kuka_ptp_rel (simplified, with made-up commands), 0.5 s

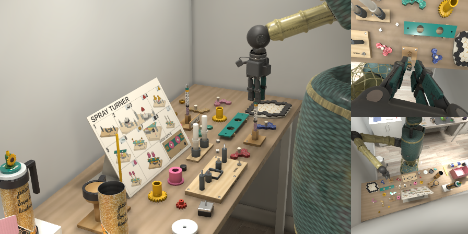R joints 131 45 53 118 -67 -73 -137, 635 -189 198, -1 0 -100, 29 -96 0, 19. Torso joints 553. Base. Camera -673 1050 926, 76 -50 -41, -56 -83 -3

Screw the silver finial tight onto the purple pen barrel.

PTP_REL {A1 0.11, A2 -0.07, A3 -0.06, A4 0.05, A5 -0.09, A6 -0.07, A7 -0.20}
GRIP(0.0)
